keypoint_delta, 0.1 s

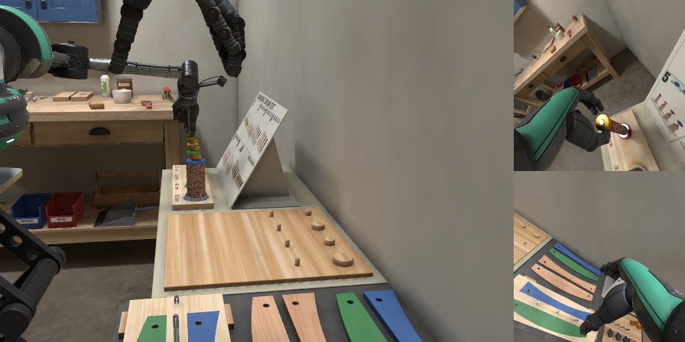R -85 31 518, 0 100 0, 99 0 12, 96, tips 15 -12 123, 21 106 124, 4 106 125, -13 107 122, -28 104 102. L -211 312 1565, 1 100 1, 29 1 -96, 37, tips 16 -23 123, 23 -75 125, 6 -76 124, -10 -40 63, -21 -39 57. Base. Camera 445, 0 27 96, 100 -1 0

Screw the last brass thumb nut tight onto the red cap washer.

R500500500t500500500 L501499499496501517505501484t500488498i500507499m500507500r500500497l501499498 B500500500
